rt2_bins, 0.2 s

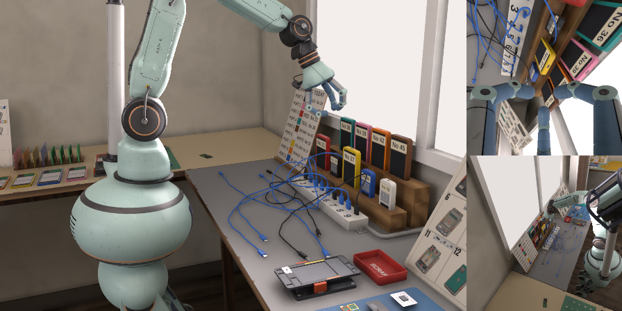R 497 -143 274, 34 -27 -90, 90 -19 39, 31, tips 0 -24 132, 20 12 132, -20 11 132. Base. Camera -208 -1157 515, 34 89 -29, 93 -37 -4

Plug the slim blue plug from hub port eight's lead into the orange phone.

0 121 141 124 140 124 101 200 128 128 128 128 128 128 128 128 128 128 128 128
